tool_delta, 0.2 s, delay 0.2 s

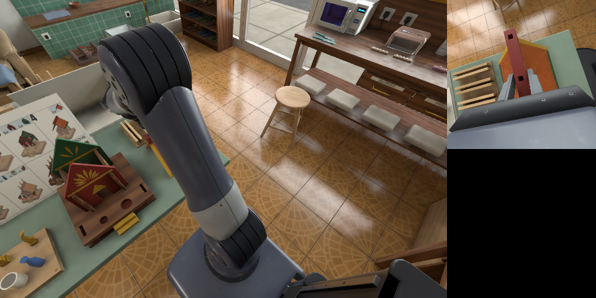R -206 537 521, 39 85 36, 68 0 -73, 29. Base. Camera 684, 0 79 61, 100 0 0

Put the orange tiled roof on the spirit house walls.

R501500497500500500471 B500500500
